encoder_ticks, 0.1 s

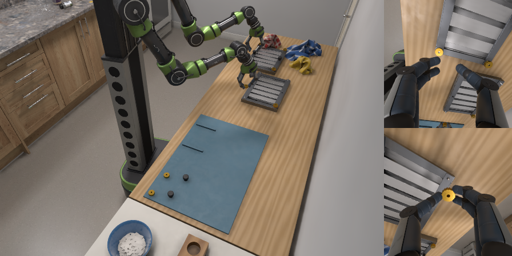R joints -38 20 85 -10 -66 -164, 545 118 965, 0 0 -100, -92 -39 0, 17, tips 0 -19 145, 12 16 146, -12 15 146. L joints 34 15 97 23 -79 147, 541 476 998, 0 -1 -100, 100 -4 0, 30, tips 0 24 145, 12 -23 146, -12 -23 147. Torso joints 737. Base. Camera 609 -1236 1904, -19 69 -69, 96 27 0
1617,2274,3013,1932,1301,177,17,0,-19,145,12,16,146,-12,15,146,2431,2220,3155,2308,1149,3715,30,0,24,145,12,-23,146,-12,-23,147,737,0,0,2048

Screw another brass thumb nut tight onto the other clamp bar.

1633,2257,2957,1936,1373,174,2,0,-7,141,12,5,141,-12,7,143,2431,2220,3154,2309,1150,3715,30,0,23,145,12,-22,146,-12,-23,147,737,0,0,2048
